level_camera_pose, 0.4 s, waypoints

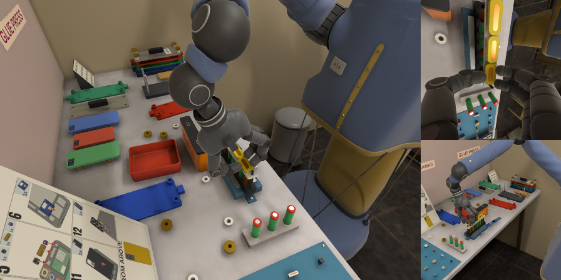R 75 432 402, 42 89 16, 83 -45 33, 15, tips 0 -20 158, 15 18 160, -15 17 160. Camera 530, -2 66 75, 100 2 0
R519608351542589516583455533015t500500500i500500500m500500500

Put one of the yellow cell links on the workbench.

R518607350542589516583455532000t500504498i500496498m500496498
